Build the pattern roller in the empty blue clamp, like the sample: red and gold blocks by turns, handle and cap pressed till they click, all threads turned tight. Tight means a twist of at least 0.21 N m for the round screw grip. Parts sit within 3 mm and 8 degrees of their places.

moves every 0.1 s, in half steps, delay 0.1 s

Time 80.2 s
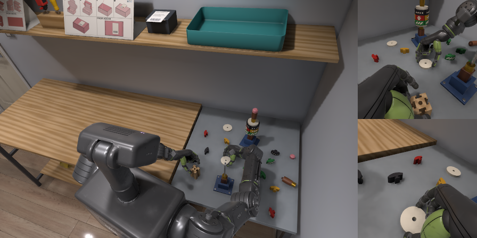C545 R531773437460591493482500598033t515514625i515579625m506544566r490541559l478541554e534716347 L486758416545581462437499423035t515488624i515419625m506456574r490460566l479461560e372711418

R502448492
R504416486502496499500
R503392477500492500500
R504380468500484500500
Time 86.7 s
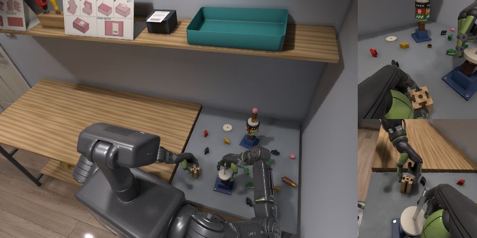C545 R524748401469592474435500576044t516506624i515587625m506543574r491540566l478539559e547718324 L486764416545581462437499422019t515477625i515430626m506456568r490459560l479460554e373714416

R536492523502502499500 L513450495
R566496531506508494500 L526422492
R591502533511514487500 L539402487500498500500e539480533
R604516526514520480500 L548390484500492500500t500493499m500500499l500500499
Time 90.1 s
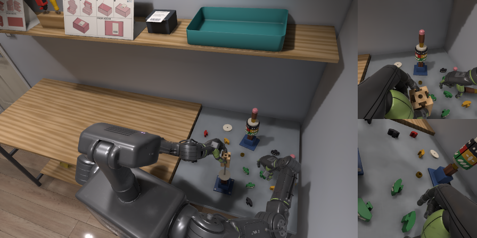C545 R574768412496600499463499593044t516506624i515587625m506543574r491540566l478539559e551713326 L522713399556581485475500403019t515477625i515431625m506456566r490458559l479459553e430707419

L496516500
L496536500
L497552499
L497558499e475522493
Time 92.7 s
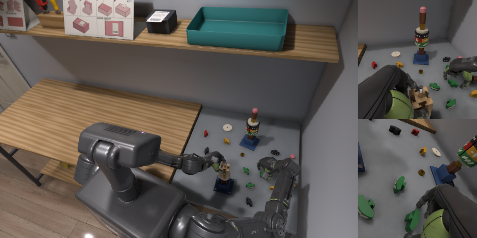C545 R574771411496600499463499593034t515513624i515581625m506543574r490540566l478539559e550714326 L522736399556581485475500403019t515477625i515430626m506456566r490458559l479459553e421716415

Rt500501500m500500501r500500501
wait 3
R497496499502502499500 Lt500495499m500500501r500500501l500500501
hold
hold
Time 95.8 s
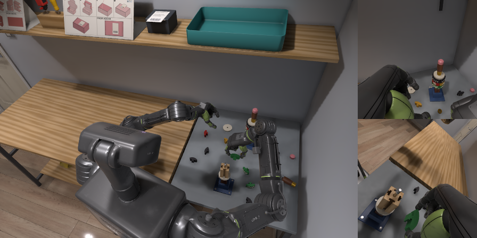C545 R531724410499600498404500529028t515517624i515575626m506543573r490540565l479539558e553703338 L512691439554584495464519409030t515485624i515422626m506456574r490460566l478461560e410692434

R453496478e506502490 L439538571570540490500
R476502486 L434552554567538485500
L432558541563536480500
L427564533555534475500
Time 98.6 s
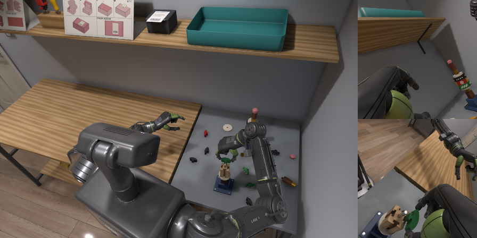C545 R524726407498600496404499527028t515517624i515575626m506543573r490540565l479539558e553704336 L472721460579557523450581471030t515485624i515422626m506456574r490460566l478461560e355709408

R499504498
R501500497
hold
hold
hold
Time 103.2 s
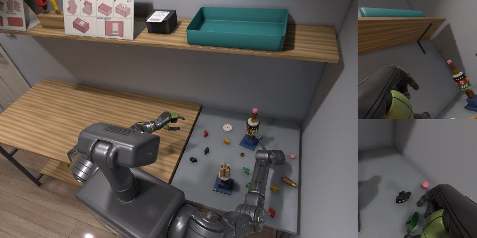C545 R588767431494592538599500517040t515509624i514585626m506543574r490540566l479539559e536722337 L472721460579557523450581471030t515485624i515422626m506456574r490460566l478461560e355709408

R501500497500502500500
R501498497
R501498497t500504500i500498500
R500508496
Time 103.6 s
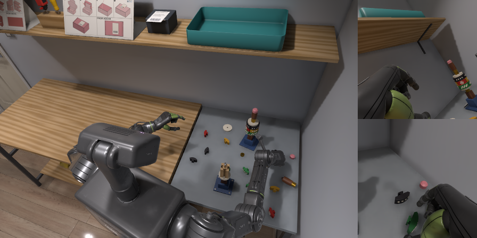C545 R589768430494593538599500516039t515510624i515584626m506543574r490540566l479539559e536722337 L472721460579557523450581471030t515485624i515422626m506456574r490460566l478461560e355709408

R500516496t500503500
R500516496t501500500i500501500
R501510497t501500500i501500500m500500499
Rt500501500i501498500m499500500
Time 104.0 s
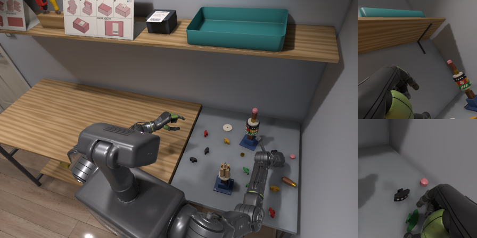C545 R589771430494593537599500516036t516512625i515584626m506543574r490540566l479539559e535722337 L472721460579557523450581471030t515485624i515422626m506456574r490460566l478461560e355709408

Rt499500500i500500499m500500499
Rt500501500r500500499l500500499
Rt500501500i500499500m501500500r499500500l500499500
Rt500504500i500495500m500500501r500500501l500500501
Rt500504500l500500501
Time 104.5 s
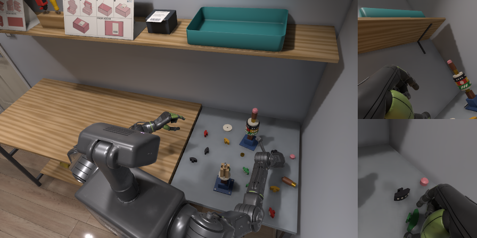C545 R589771430494593537599500516033t515514624i515581625m507543574r490540566l479539559e535722337 L472721460579557523450581471030t515485624i515422626m506456574r490460566l478461560e355709408

Rt500504500i500495500
Rt500504500i500495500
Rt500504500i500495500
Rt499500500i500499500
Rm500500499r500500499l500500499
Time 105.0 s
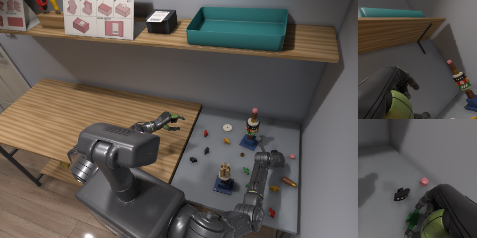C545 R589771430494593537599500516027t515518625i515576625m506543574r490540566l479539560e535722337 L472721460579557523450581471030t515485624i515422626m506456574r490460566l478461560e355709408

hold
Rt500502500i500498500r500500498
Rm500500499
Rt501502500
Rl501500499
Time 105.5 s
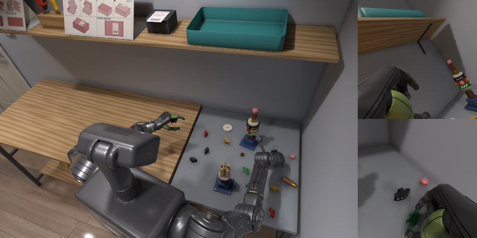C545 R589771430494593537599500516027t515517625i515576626m506543573r490540564l478539559e535722337 L472721460579557523450581471030t515485624i515422626m506456574r490460566l478461560e355709408

hold
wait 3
R498496497
R489486497500498500500e506498494
R476472498500494500500
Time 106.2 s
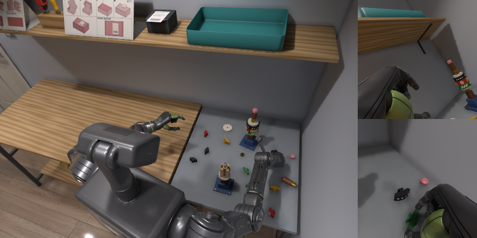C545 R588770430494593537599500516027t515517625i515576626m506543573r490540564l479539558e536722336 L472721460579557523450581471030t515485624i515422626m506456574r490460566l478461560e355709408

R452458500500474500500
R428452502500454500500
R412448507500444500500
R402450510498440501500
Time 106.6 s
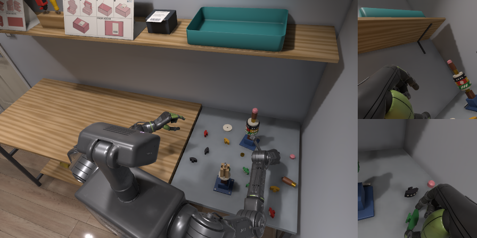C545 R576762431486593535592499538027t515517625i515576626m506543573r490540564l479539558e538724329 L472721460579557523450581471030t515485624i515422626m506456574r490460566l478461560e355709408

R397452513499440503500
R396454516501442502500
R397454517501446502500
R397454517500450500500e511484519
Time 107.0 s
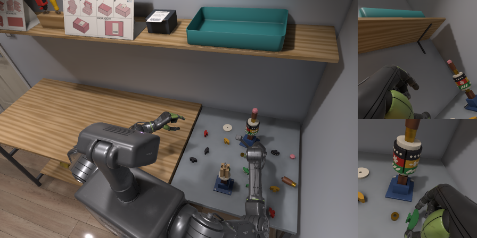C545 R554752433473593526568500573027t515517625i515576626m506543573r490540564l479539558e540723328 L472721460579557523450581471030t515485624i515422626m506456574r490460566l478461560e355709408

R403454519500456500500
R414460515499466503500
R435468512501480502500
R460478507500490500500
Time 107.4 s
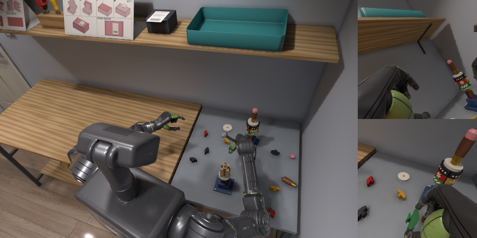C545 R532743437467593516544500590027t515517625i515576626m506543573r490540564l479539558e540720333 L472721460579557523450581471030t515485624i515422626m506456574r490460566l478461560e355709408

R480488502
hold
R501498497501500502500
hold
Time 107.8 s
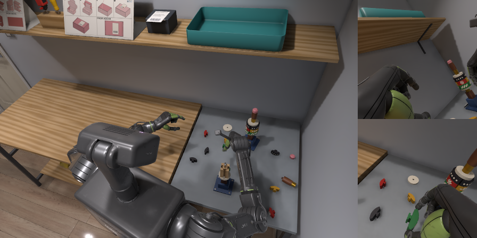C545 R530742438466593516542500591027t515517625i515576626m506543573r490540564l479539558e539720334 L472721460579557523450581471030t515485624i515422626m506456574r490460566l478461560e355709408

Rt499502500
B500500499
B498499492
B495498477
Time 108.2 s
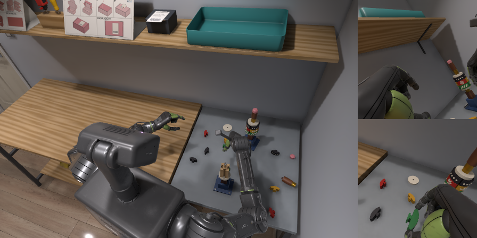C545 R530742438466593516542500591027t515518625i515576626m506543573r490540564l479539558e539720333 L472721460579557523449581471030t515485624i515422626m506456574r490460566l478461560e356709408

Rt501502500 B491496461
B488495448
B486494438
B485494432
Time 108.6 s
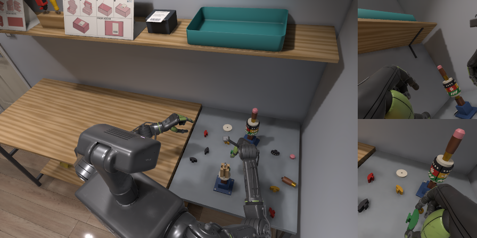C545 R543742421468593520553500585027t515518625i515576626m506543573r490540564l479539558e539720314 L488721451581557513446581478030t515485624i515422626m506456574r490460566l478461560e368709415

B485494431
B485494434
B487495440
B489496451
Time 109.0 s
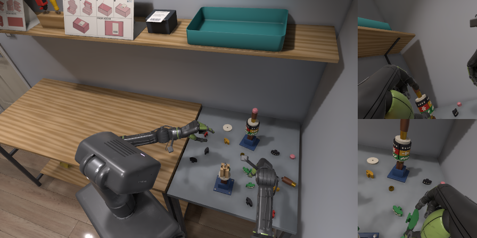C545 R559742391473593526569500572027t515518625i515576626m506543573r490540564l479539558e534720288 L512721431582557496443581489030t515485624i515422626m506456574r490460566l478461560e387709421

B492497465
B496498482
hold
hold
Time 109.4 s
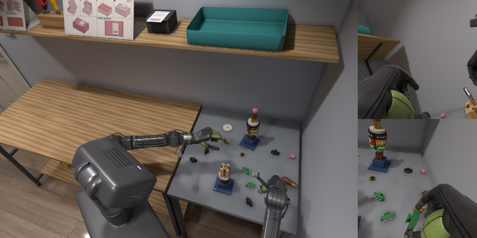C545 R564742377475592529576500565027t515518625i515576626m506543573r490540564l479539558e531720280 L521721421581557489442581495030t515485624i515422626m506456574r490460566l478461560e393709422

hold
hold
hold
hold
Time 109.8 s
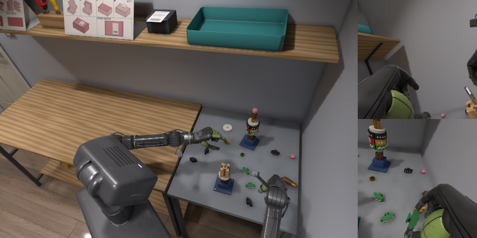C545 R564742378475593528575500566027t515518625i515576626m506543573r490540564l479539558e531720280 L520721422581557489442581494030t515485624i515422626m506456574r490460566l478461560e393709422

hold
hold
R486488508500496500500
R467476519500490500500
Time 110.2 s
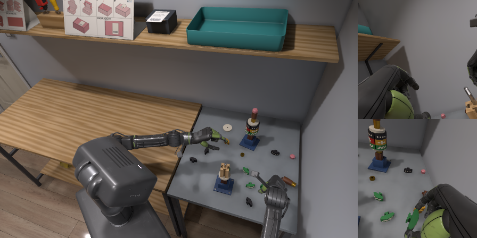C545 R564742378475593528575500566027t515518625i515576626m506543573r490540564l479539558e531720280 L520721422581557489442581494030t515485624i515422626m506456574r490460566l478461560e393709422

R446462535500482500500
R430450547500472500500
R419442556500462500500
R414440559502456499500e517462555
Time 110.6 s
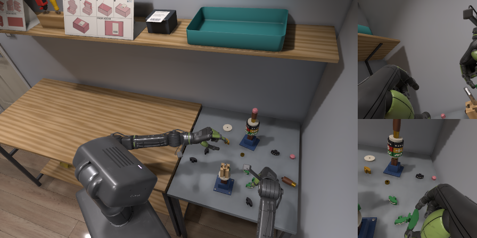C545 R551733387471593524563500577027t515518625i515576626m506543573r490540564l479539558e532717289 L520721422581557489442581494030t515485624i515422626m506456574r490460566l478461560e393709422

R415444553502452499500e524452551
R423452542500452500500
R440474528501464502500
R460496514501478502500
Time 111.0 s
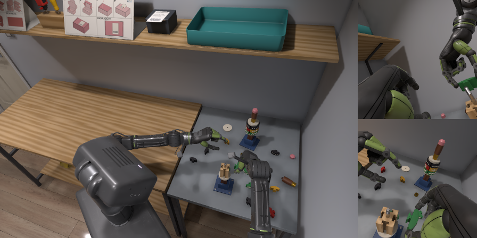C545 R534723398465593513533500594027t515518625i515576626m506543573r490540564l479539558e534709299 L520721422581557489442581494030t515485624i515422626m506456574r490460566l478461560e393709422

R481504504500488500500
hold
R501498497503500501500
hold
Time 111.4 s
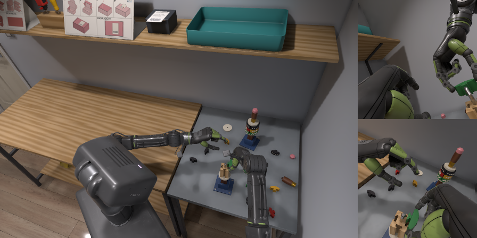C545 R530723399464593510526500597027t515518625i515576626m506543573r490540564l479539558e534709301 L520721422581557489442581494030t515485624i515422626m506456574r490460566l478461560e393709422

hold
R501504495503500501500
R502510492504498502500
R502510492
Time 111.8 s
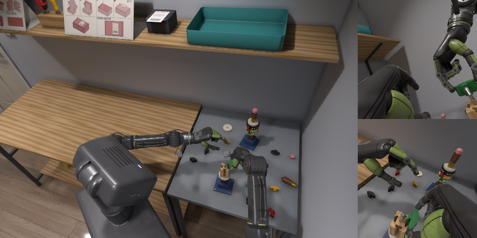C545 R530724399463592512526498597027t515518625i515576626m506543573r490540564l479539558e533710299 L520721422581557489442581494030t515485624i515422626m506456574r490460566l478461560e393709422

R500506496
R499504498
R499504498
hold
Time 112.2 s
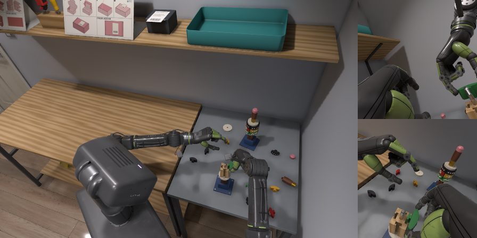C545 R530726398463592512525498597027t515518625i515576626m506543573r490540564l479539558e533711299 L520721422581557489442581494030t515485624i515422626m506456574r490460566l478461560e393709422

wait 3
R501498497
R499500498
R499500498
R499502498
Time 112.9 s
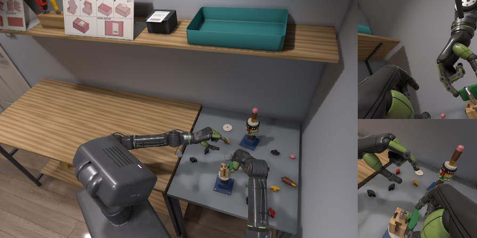C545 R530727398463592512525498597027t515518625i515576626m506543573r490540564l479539558e533711299 L520721422581557489442581494030t515485624i515422626m506456574r490460566l478461560e393709422

R501506497
R498510497
R498518497
R498528497502500499500
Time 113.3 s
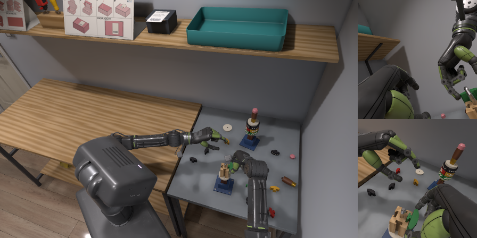C545 R530730398463592512525498597027t515518625i515576626m506543573r490540564l479539558e532712298 L520721422581557489442581494030t515485624i515422626m506456574r490460566l478461560e393709422

R500538496
R501542497503500501500
R501538497
R498532497
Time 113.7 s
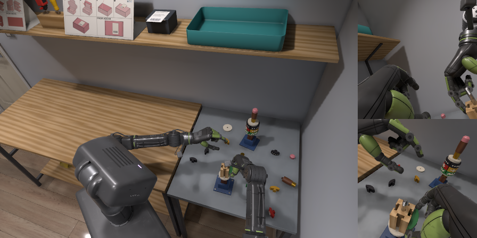C545 R530738398462592513525497597027t515518625i515576626m506543573r490540564l479539558e530716296 L520721422581557489442581494030t515485624i515422626m506456574r490460566l478461560e393709422

R498518497
hold
hold
hold
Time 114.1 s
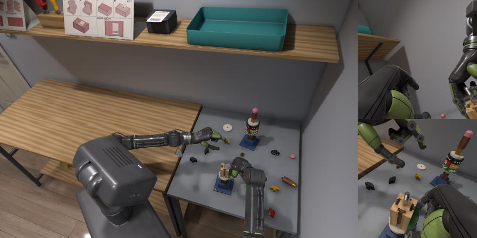C545 R530741398462592513525497597027t515518625i515576626m506543573r490540564l479539558e529717296 L520721422581557489442581494030t515485624i515422626m506456574r490460566l478461560e393709422

hold
R501496497
hold
hold
R501498497
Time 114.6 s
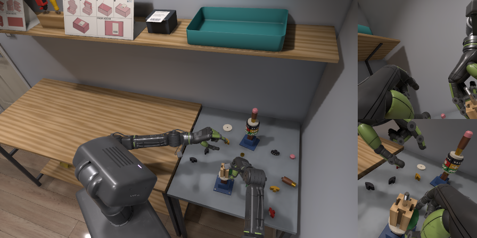C545 R530741398462592513525496597027t515518625i515576626m506543573r490540564l479539558e529717296 L520721422581557489442581494030t515485624i515422626m506456574r490460566l478461560e393709422

hold
hold
hold
hold
hold
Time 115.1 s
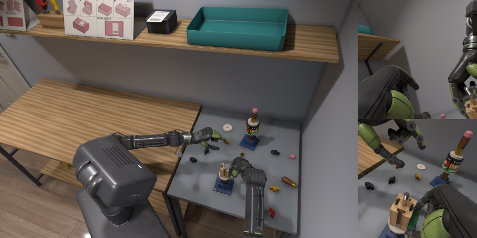C545 R531741398462592513525496597027t516518625i515576626m506543573r490540564l479539558e529717296 L520721422581557489442581494030t515485624i515422626m506456574r490460566l478461560e393709422

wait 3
Rt499501500
R499496498500502500500t500501500i500499500
Rt500499500i500501500
R502496496t500497500i500503500
R518494495501506502500t500495500i500505500
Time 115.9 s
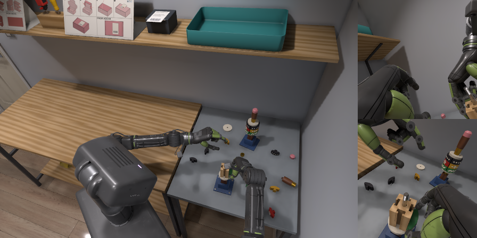C545 R531741398463592513526497596028t515517625i515577626m506543573r490540564l479539558e529717296 L520721422581557489442581494030t515485624i515422626m506456574r490460566l478461560e393709422

R534494492501518502500t500492500i500508500m500500501r500500501l500500501
R549506486501544506500i500506500
R558522481502566508500m500500501l500500501
R556536482505576509500m500500501r500500501
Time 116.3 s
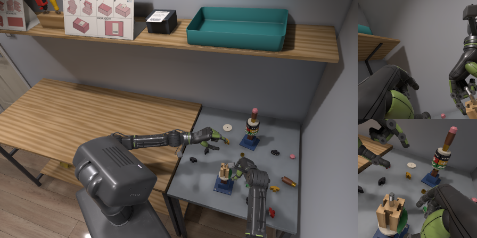C545 R539742397464590522548497588040t515509625i515584626m506543573r490540565l479539559e528720291 L520721422581557489442581494030t515485624i515422626m506456574r490460566l478461560e393709422

R548546484507580508500t500500499e467536478
R540556486507582508500e456536488
R535562489507580505500
R527568494509580504500
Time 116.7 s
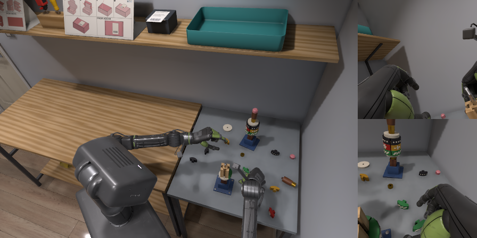C545 R550752395478587544589499546040t515509624i515585626m506543574r491540566l479539559e518728289 L520721422581557489442581494030t515485624i515422626m506456574r490460566l478461560e393709422

R520570498508576502500
R513558502505556501500
R507542505504534500500e476500530
R505522504502518499500e499496514
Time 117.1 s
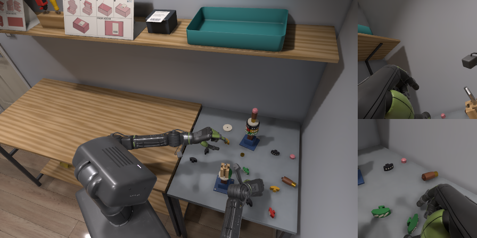C545 R555767396500584555600500499040t515509624i515585626m506543574r491540566l479539559e505732296 L520721422581557489442581494030t515485624i515422626m506456574r490460566l478461560e393709422

Re502496508
hold
hold
hold
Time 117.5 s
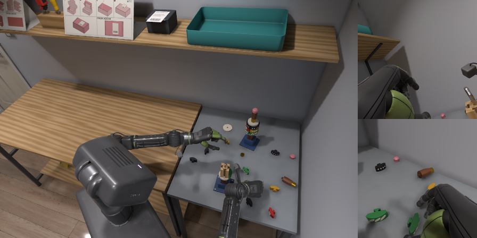C545 R556768396502584554600500496040t515509624i515585626m506543574r491540566l479539559e505732297 L520721422581557489442581494030t515485624i515422626m506456574r490460566l478461560e393709422

hold
hold
R499500498
hold
hold
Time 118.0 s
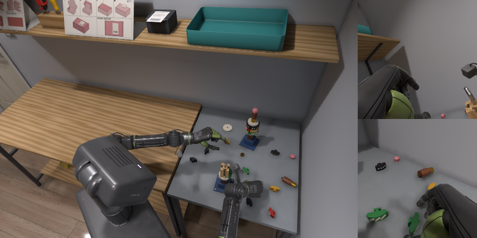C545 R556768396502584554600500496040t515509624i515585626m506543574r491540566l479539559e505732297 L520721422581557489442581494030t515485624i515422626m506456574r490460566l478461560e393709422

hold
R499496498e514496497
Re540486489
Re557476486
Re559470487
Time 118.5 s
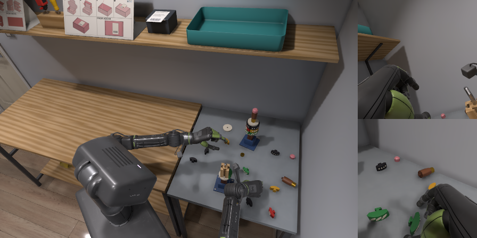C545 R555768396503584554600500496040t515509624i515585626m506543574r491540566l479539559e512730295 L520721422581557489442581494030t515485624i515422626m506456574r490460566l478461560e393709422

Re558468492
Re557464495
R498498497e555460499
Re549456502
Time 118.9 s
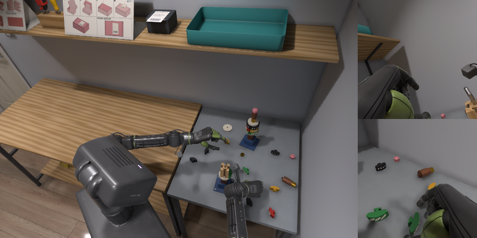C545 R556768396503584554600499496040t515509624i515585626m506543574r491540566l479539559e524722294 L520721422581557489442581494030t515485624i515422626m506456574r490460566l478461560e393709422

Re545454506
Re543452510
Re540450514
Re537448516
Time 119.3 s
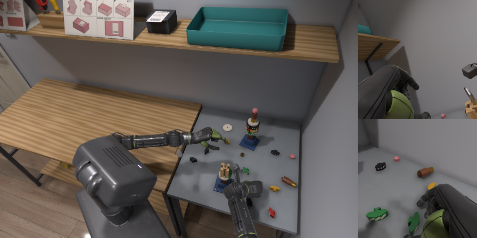C545 R556768396503584555600500496040t515509624i515585626m506543574r491540566l479539559e534712296 L520721422581557489442581494030t515485624i515422626m506456574r490460566l478461560e393709422

Re533446521
R499498498e527446524
Re522446527
Re518444527
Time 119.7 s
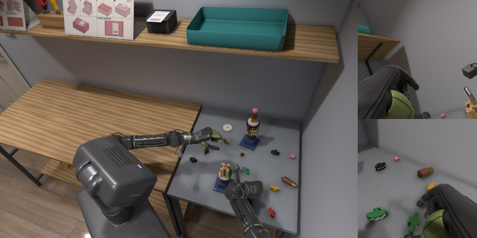C545 R556768396503584555600500496040t515509624i515585626m506543574r491540566l479539559e540701300 L520721422581557489442581494030t515485624i515422626m506456574r490460566l478461560e393709422

Re513448527
R501496497
hold
hold
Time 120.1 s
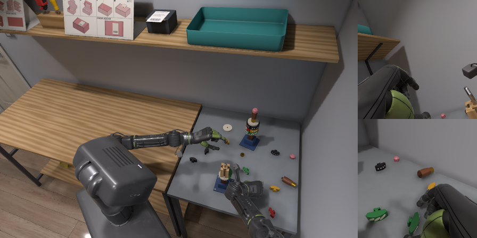C545 R556768396502584555600500496040t515509624i515585626m506543574r491540566l479539559e542694304 L520721422581557489442581494030t515485624i515422626m506456574r490460566l478461560e393709422

R498508497t500504500i500497500
R497516495501498502500t500502500i500499500
R497516495m500500499r500501499e493518495
R500508496t500501500i500499500m500500499r499500500e493520495
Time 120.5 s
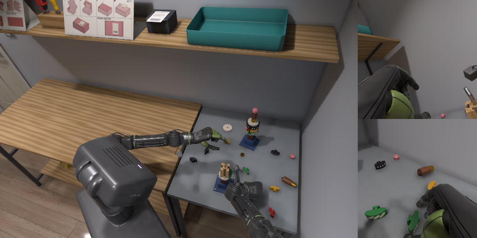C545 R555770396501584555600501497037t515511624i515583626m506543574r491540566l479539559e541696303 L520721422581557489442581494030t515485624i515422626m506456574r490460566l478461560e393709422

R501504497
R501500497m500500501
Rt500501500i500499500m500500499
Rm500500501
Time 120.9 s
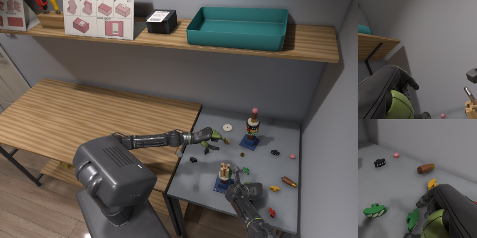C545 R555771396501584555600501497036t515512624i515582626m506543573r490540566l479539559e540698303 L520721422581557489442581494030t515485624i515422626m506456574r490460566l478461560e393709422

Rt500504501i500496500
Rt500505501i500495500
Rt500504500i500495500
Rt500504500i500494500
Rt500504500i500494500
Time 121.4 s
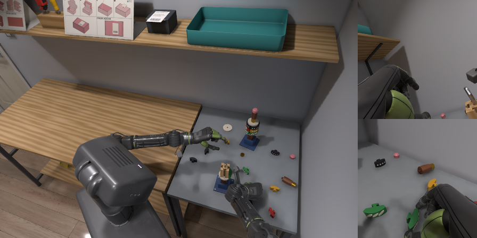C545 R555771396501584555600501497028t515517625i515577626m506543574r490540566l479539559e540698303 L520721422581557489442581494030t515485624i515422626m506456574r490460566l478461560e393709422

Rt500501500i500498500
Rm500500499
Rr500501499l500500499
Rm500500498
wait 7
R499494498
